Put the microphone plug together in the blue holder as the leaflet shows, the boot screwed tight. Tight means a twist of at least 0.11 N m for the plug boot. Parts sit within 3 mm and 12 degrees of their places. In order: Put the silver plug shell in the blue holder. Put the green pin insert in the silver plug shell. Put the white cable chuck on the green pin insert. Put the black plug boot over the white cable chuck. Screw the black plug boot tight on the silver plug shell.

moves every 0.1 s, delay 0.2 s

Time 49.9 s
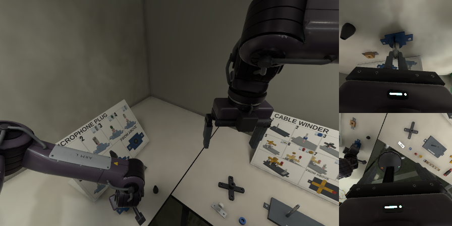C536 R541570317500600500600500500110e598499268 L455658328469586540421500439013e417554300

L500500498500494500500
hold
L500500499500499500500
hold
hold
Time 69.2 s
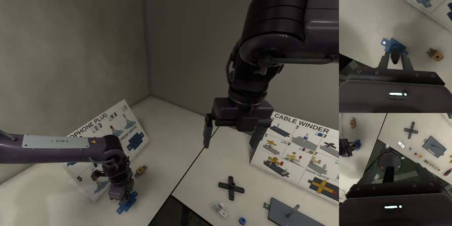C536 R541569317500600500600500500110e598499268 L456660327500600500493500600034e405549293

L501500499500444500500
L500500498500444500500
L500499499500443500500
L500499499500443501500e498509498
L501499499500444501500
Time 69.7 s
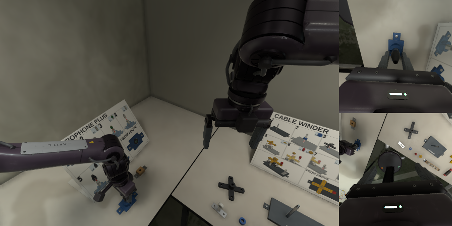C536 R541570317500600500600500500110e598499268 L456660327500600499409501541034e402557290

L501499499501444500500
L500499499501444500500
L500500499500443500500e502508500
L500500499500443500500
L501499499500444500500
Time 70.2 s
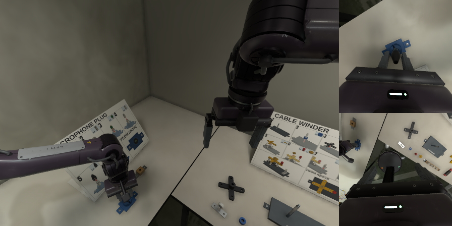C536 R541569317500600500600500500110e598499268 L456660327500600500421500439034e400561289

L500499499500444500500
L500500499500443500500
L500500498500443500500e502502501
L500499499500444500500e503498503
L501499500500444500500
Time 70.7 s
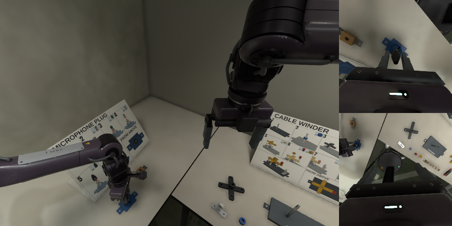C536 R541570317500600500600500500110e598499268 L456660327500600500517500402034e400566287

L500499499500443500500e502499502
L500499499500447500466
L500499499500468500500
L500500498500489500500
hold
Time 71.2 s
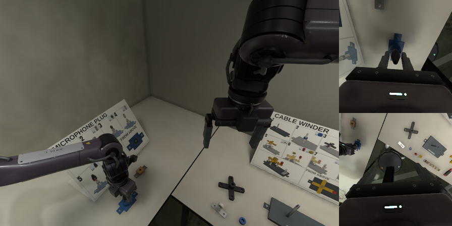C536 R541570317500600500600500500110e598499268 L456660327500600500592500462034e400566287

hold
hold
L500500499500504500500
L500500499500524500500e503494504
L500500499500545500500
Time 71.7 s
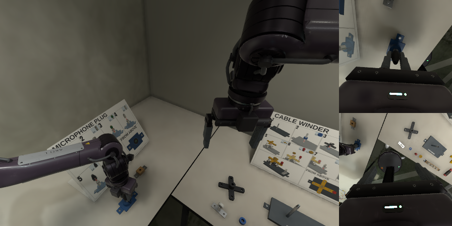C536 R541570317500600500600500500110e598499268 L456660327500600500593500463024e399566287

L500500499500555500500
L500500499500557501500
L500500499500557501500e504489505
L500500499500556500500
L500500499500556500500
